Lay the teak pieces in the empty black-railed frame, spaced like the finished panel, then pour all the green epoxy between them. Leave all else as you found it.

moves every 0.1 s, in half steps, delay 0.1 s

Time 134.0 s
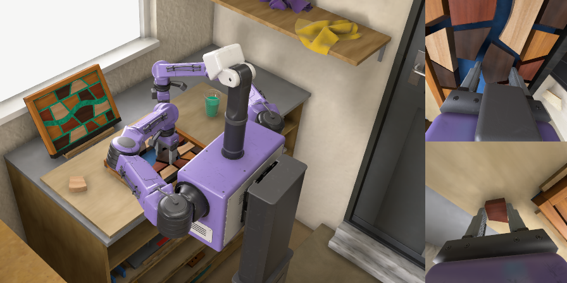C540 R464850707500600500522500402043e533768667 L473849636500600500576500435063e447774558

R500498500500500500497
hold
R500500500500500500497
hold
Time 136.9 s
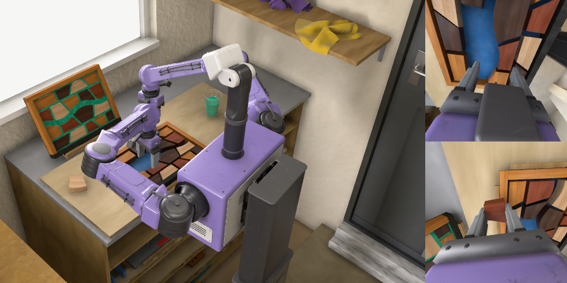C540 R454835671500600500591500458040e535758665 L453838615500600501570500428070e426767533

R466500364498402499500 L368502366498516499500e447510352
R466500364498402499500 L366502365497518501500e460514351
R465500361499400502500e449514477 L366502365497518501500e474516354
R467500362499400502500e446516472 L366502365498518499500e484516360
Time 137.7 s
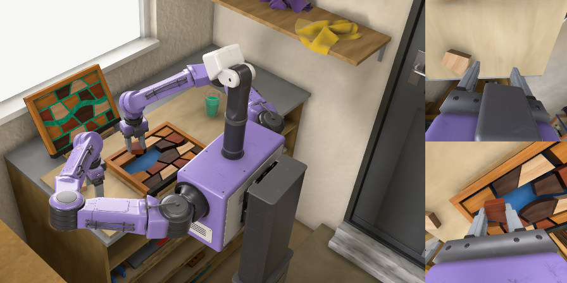C540 R443835628500600500580500561040e518762657 L410838573501600501556500417070e418771488

R488520450499464502500 L370502371499516502500
L378502378499516502500
L401508398500512500500
L423514422498510499500
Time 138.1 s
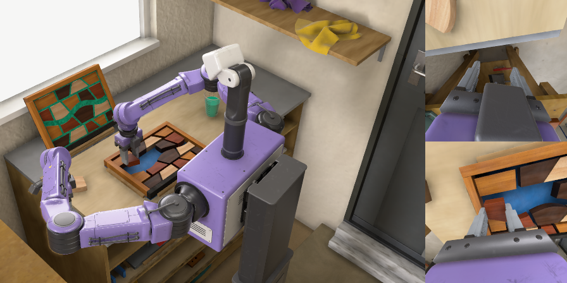C540 R441838620500600500565500576040e515764655 L389839553500600500548500412070e421773475

L455514452
hold
L492502493
L498500499499500502500
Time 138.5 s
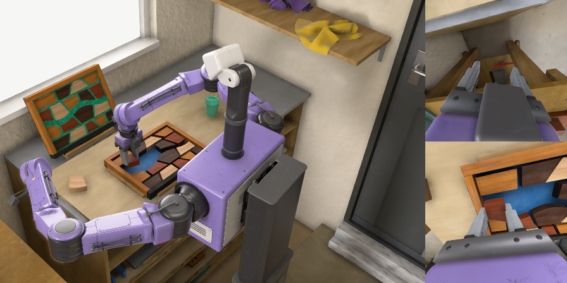C540 R441838620500600500565500576040e515764655 L381841545501600500545499411070e422774473

hold
R500500500
hold
R500508500
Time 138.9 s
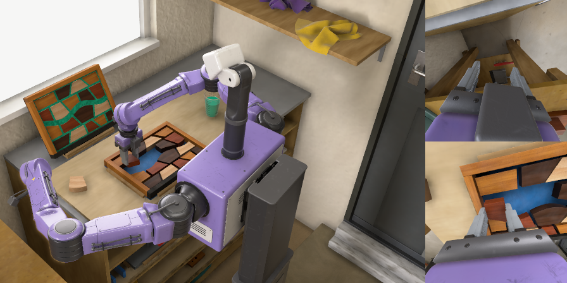C540 R441838620500600500565500576040e515764655 L381841545500600500545500411070e422774473

R503524499
R504538500
R503546499
R502542501
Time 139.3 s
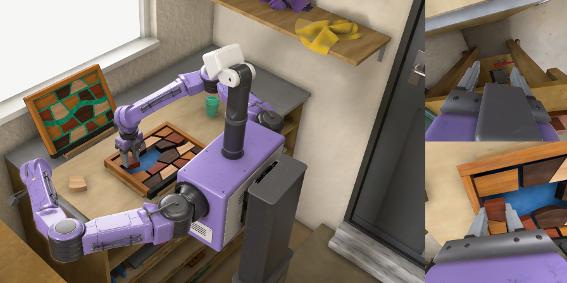C540 R441843620500600500565500576040e515766655 L381841545500600500545500411070e422774473

R500536500
R500524500
R500516500
hold
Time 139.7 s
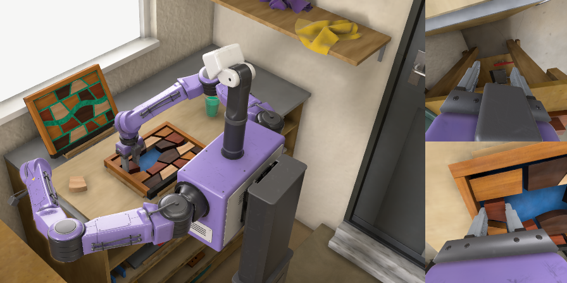C540 R441848620500600500565500576040e514768655 L381841545500600500545500411070e422774473

hold
R502506501501500498503 L500500500
hold
R502502501494500504500e516514515
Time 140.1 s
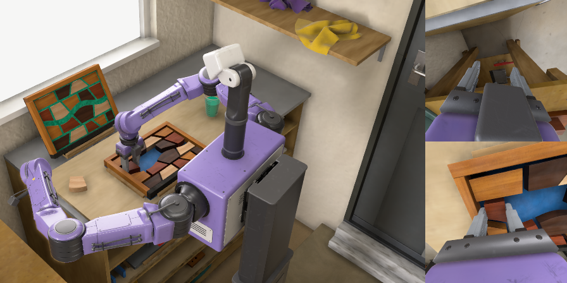C540 R441848620500600500565500576043e514768654 L381841545500600500545500411070e422774473

R500488500481500516500 Le501506496
R502482501468500526500
R501482503461500532500
R501486503465500529500
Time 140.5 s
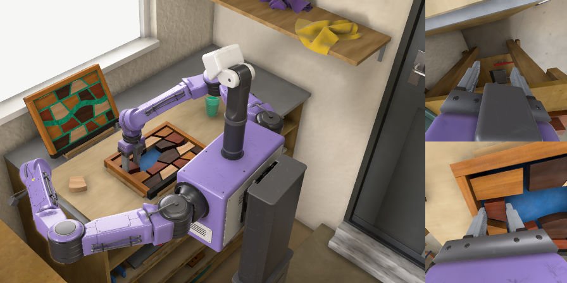C540 R442847620489599487564517575043e522772661 L381840545500600500545500411070e422775473

R499490502473500524500
R497494497483500515500
R493498491
R490500487
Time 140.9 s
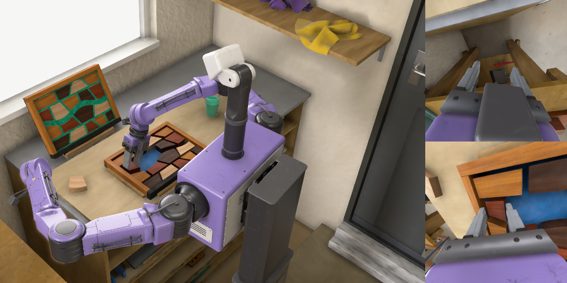C540 R441845620479595476562532572043e528775665 L381840545500600500545500411070e422775473

R490500487
R491500490
hold
R499496497
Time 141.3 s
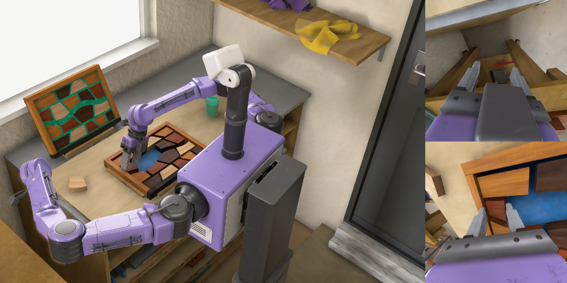C540 R440845618479595475562533572043e527775664 L381841545500600500545500411070e422775473

R502490501
R505480504503500497500
R504470506510500491500
R510462513517506483500
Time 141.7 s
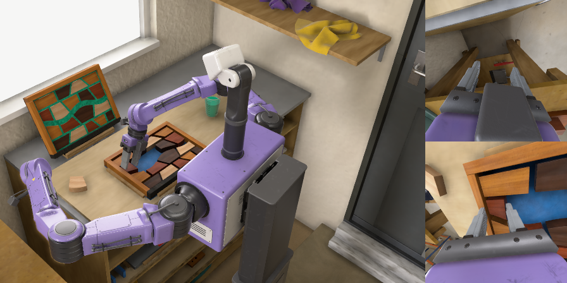C540 R440843618480595477562531572043e527773664 L381840545500600500545500411070e422775473

R519454529520516478500
R537442553521536474500e503436493
R556428582519556473500e529428503
R572420606517574472500e552424510
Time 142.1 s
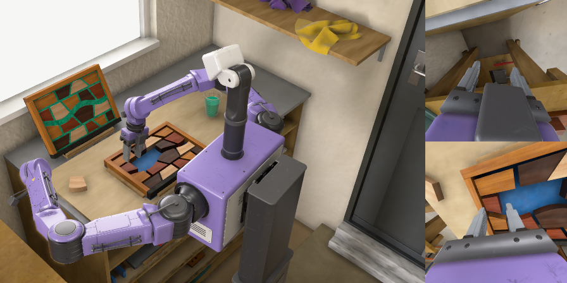C540 R445835625490599489575514564043e526764663 L381841545500600500545500411070e422775473

R579420620516584476500e566428513
R574430611514580482500e566444513
R560446588509566488500e558458510
R539466559505544493500
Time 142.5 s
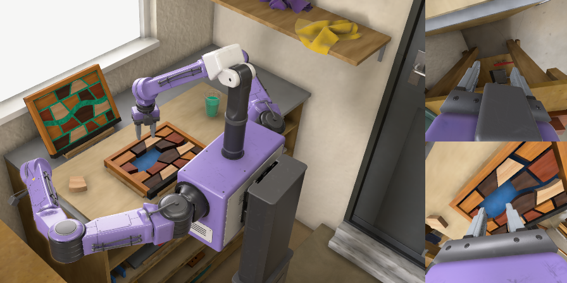C540 R456823642498600499596502527043e537754665 L381840545500600500545500411070e422774473

R522482532501524496500
hold
hold
R502500501
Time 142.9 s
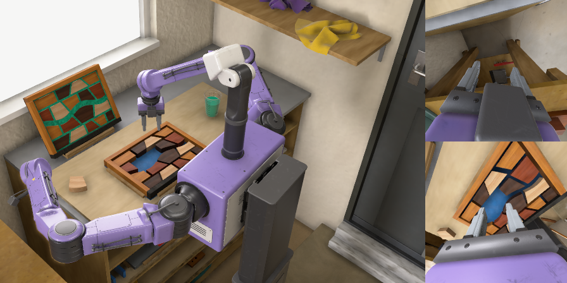C540 R459821646500600500599500517043e540752665 L381841545500600500545500411070e422774473

hold
hold
B495500500
B489500500
B487500500
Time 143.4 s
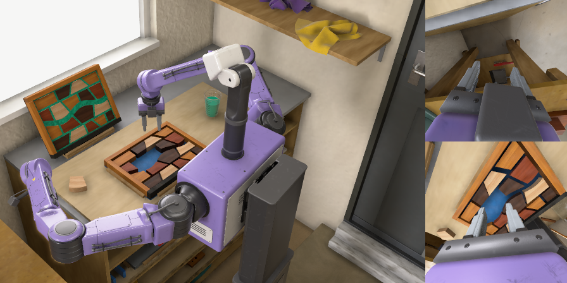C540 R460821646500600500599500517043e542752664 L382841545500600499545499411070e424774472

B493500497
B499500485
B501500467
L494504509 B501500449
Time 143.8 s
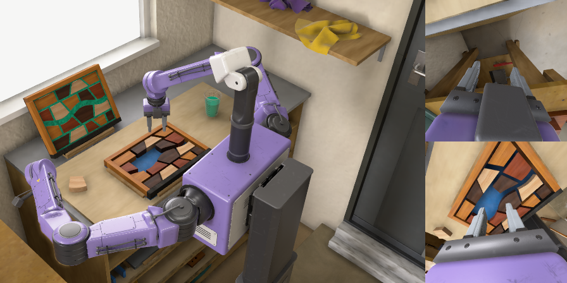C540 R466821647500600500599500513043e548752663 L385841549500600500541500409070e423774475

R504502506 L502498507 B500500437
L507494503 B500500430
R507498498500502500500 B499500429
L500500500 B500500434
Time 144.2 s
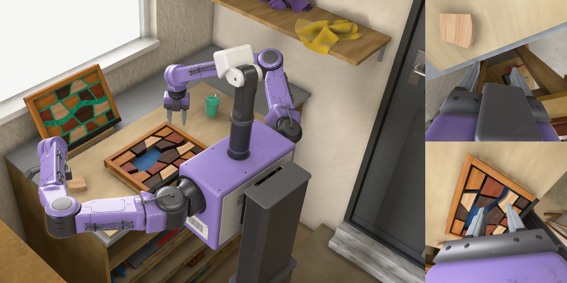C540 R489821660500600500600500494043e572752660 L390840579500600500523500403070e413774499

B500500444
R498500499500500500500 B500500459
R498498499 L499500497 B500500477
hold
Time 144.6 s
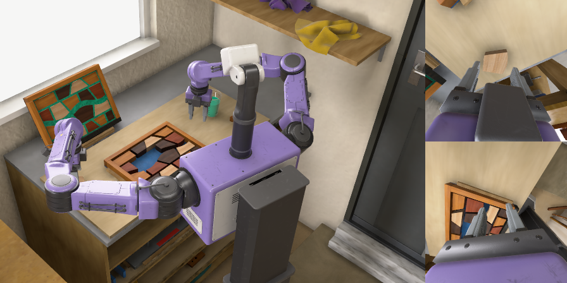C540 R505821666500600500598500481043e587752655 L396840598500600499511499401070e409774516

R495498496 L498500493
hold
hold
hold
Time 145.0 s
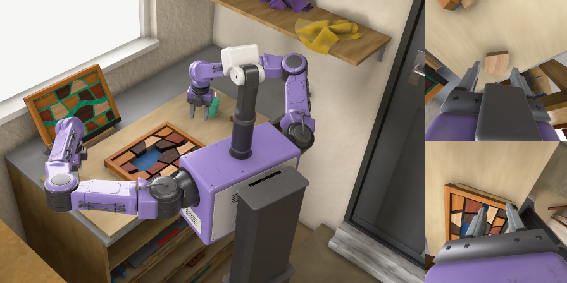C540 R504821665500600500598500481043e586752655 L396841597500600500511500401070e409774516

hold
hold
hold
R514506514500492500500
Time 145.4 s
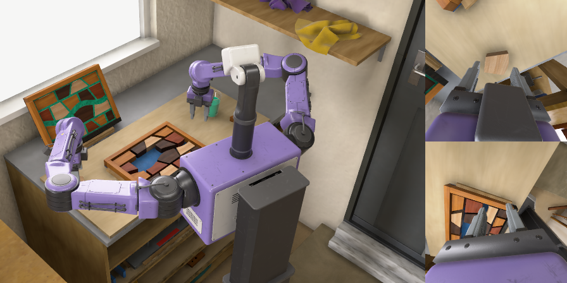C540 R504821665500600500598500481043e586752655 L396840598500600500511500401070e409774516

R533512530500480500500
R563524559500464500500
R585534579500452500533
R603546597500442500500e580556504
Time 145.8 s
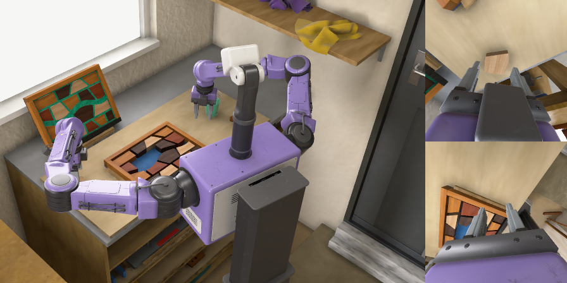C540 R511824672500600500600500497045e593756656 L396841597500600500511500401070e409774516

R611556604500436500500e582564500
R615562610500434500500
R617562611502434501500
R614554608502434501500
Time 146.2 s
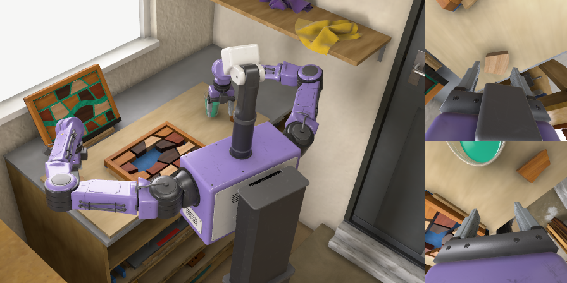C540 R529833689500600499595501531076e605765655 L396841598500600500511500401070e409774516

R608544601503438499500
R592536584501448498500
R571530565501460498500
R543522539500474500500
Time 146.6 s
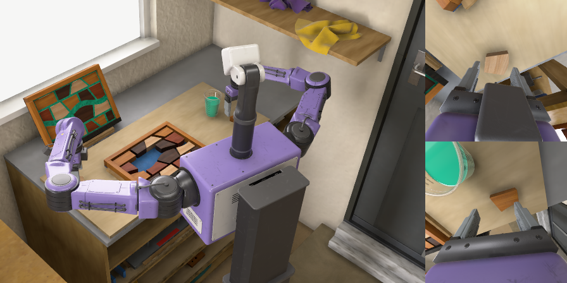C540 R545840704500600499581500559076e611770654 L396840598500600500511500401070e409774516

hold
R506504507
hold
hold
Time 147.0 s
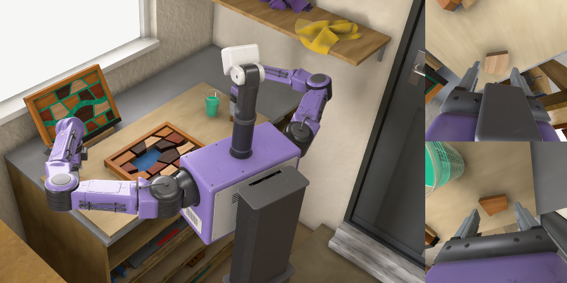C540 R547841706500600500577500563076e611771654 L396840598500600500511500401070e409774516

hold
R497504497
R491510494500498500500
R492522493e497516503
R493530495e497514501
R498536499e500516500
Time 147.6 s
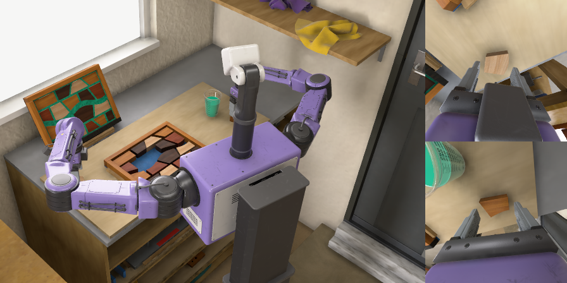C540 R546843705500600500577500564076e611772654 L396840598500600500511500401070e409774516

R500536500
R500530500
R500520500
R500510500
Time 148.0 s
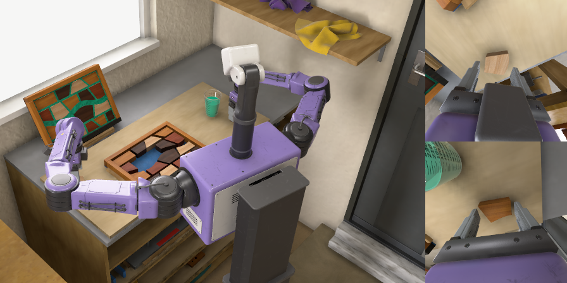C540 R546849705500600500577500564076e610774655 L396840598500600500511500401070e409774516

R500504500502500501497
hold
R501502498500500500497
hold
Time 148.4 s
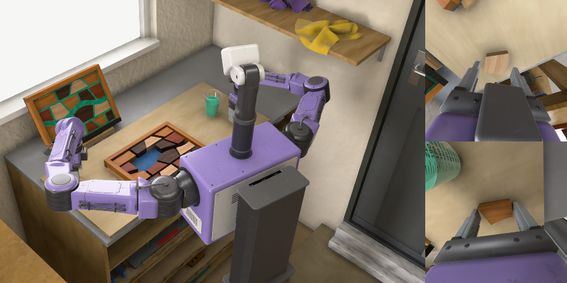C540 R546849705500600500577500564071e610774654 L396841598500600500511500401070e409774516

R500500500500500500497
R500500500
R500500500500500500497
hold
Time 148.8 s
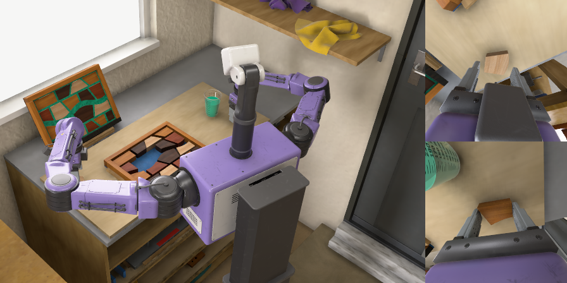C540 R546850705500600500577500564066e610774654 L396841598500600500511500401070e409774516

R500500500500500500497
hold
R500498500
R500486500500500500497
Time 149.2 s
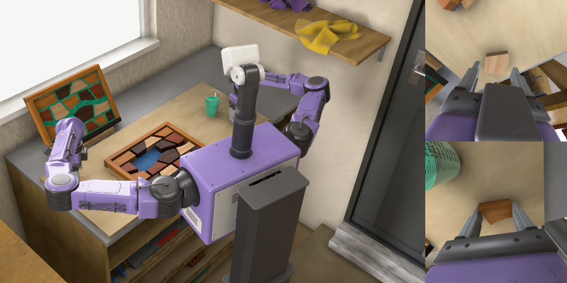C540 R546850705500600500577500564065e610774654 L396840598500600500511500401070e409774516

R500470500
R500448500
R497430497
R483428484
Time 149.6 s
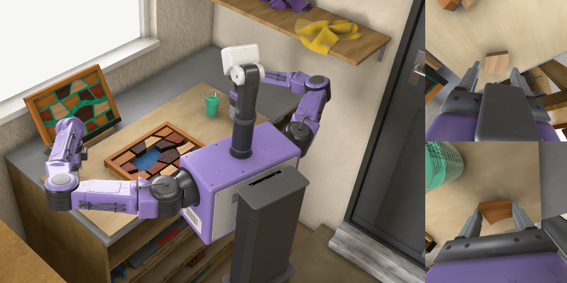C540 R546843705500600500577500564065e611772654 L396841598500600500511500401070e409774516

R461438469500498500500
R427460445500496500500
R397480424500494500500e454484514
R375492407501494498500e434488519
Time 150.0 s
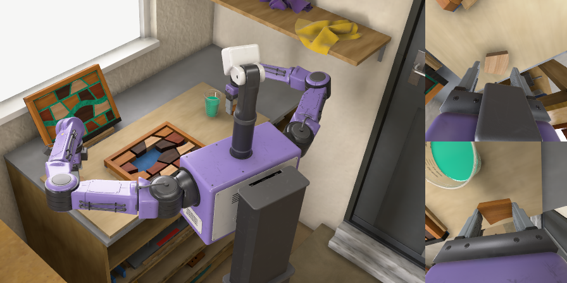C540 R537835699499600500576500565065e608768655 L396840598500600500511500401070e409774516

R364498399500494500500e421490520
R360498393498494499500e406488519
R359500390498492499500
R357500389500492500500
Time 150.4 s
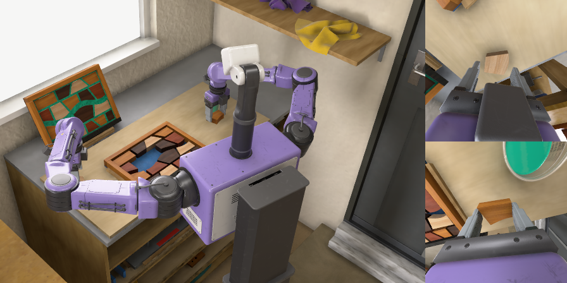C540 R515835682500600500573500568065e594766658 L396841598500600500511500401070e409774516

R356500391500492500500
R356500391499492502500e374490493
R356498391499494502500e368498484
R356500391499492502500e364504474
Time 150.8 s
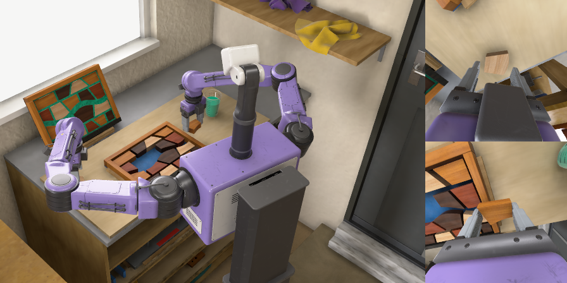C540 R492835665501600500571499571065e574764658 L396841598500600500511500401070e409774516

R358500392e362504462
R361502395499492502500e365504451
R369504401e374510443
R389514417499494502500e393518445
